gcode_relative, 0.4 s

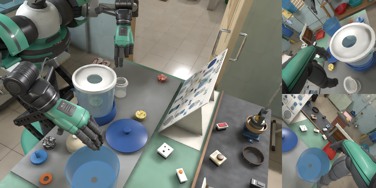R 527 -379 270, 3 1 -100, 97 26 3, 96, tips 15 -12 123, 21 106 124, 4 106 125, -13 107 122, -28 104 102. L 423 33 251, 1 -1 -100, -46 89 -2, 64, tips 15 -8 125, 24 -86 125, 6 -87 125, -10 -40 66, -22 -39 60. Base. Camera 808 -687 800, -26 70 -67, 90 42 9

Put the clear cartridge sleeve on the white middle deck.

T2 G91 G1 X-7.3 Y36.5 Z-90.1 A0.5 B0.1 C6.1 S63.7
